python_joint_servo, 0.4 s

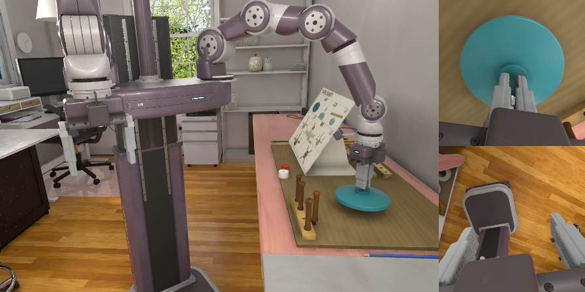R joints 9 17 19 126 0 17 -9, 344 -229 284, 0 0 -100, 0 -100 0, 94. L joints 35 64 23 65 0 28 -35, 442 454 93, 0 0 -100, 0 -100 0, 9. Torso joints 824. Base. Camera 910 -303 472, -82 48 -30, 51 86 -4
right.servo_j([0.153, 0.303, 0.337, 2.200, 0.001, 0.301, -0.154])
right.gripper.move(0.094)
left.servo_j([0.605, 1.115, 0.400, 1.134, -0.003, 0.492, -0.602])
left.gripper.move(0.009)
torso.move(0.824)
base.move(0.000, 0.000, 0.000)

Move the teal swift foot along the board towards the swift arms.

right.servo_j([0.157, 0.303, 0.339, 2.202, 0.004, 0.296, -0.160])
left.servo_j([0.604, 1.106, 0.404, 1.144, -0.002, 0.486, -0.602])
left.gripper.move(0.006)
